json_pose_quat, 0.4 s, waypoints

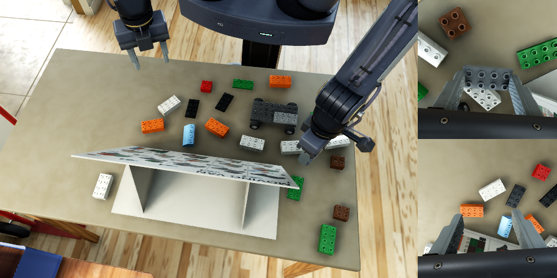R 416 -177 201, 0 0 -100, -58 81 0, 62. L 467 261 62, 0 0 -100, 90 -44 0, 57. Base. Camera 853 164 773, -42 -20 -88, -34 94 -5
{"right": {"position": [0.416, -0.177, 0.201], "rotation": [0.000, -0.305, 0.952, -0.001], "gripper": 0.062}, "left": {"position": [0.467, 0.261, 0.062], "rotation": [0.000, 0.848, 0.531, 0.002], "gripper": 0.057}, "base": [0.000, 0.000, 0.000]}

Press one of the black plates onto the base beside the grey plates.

{"right": {"position": [0.409, -0.134, 0.133], "rotation": [-0.003, -0.569, 0.822, -0.001]}, "left": {"position": [0.400, 0.216, 0.080], "rotation": [-0.002, 0.958, 0.286, 0.000], "gripper": 0.046}}
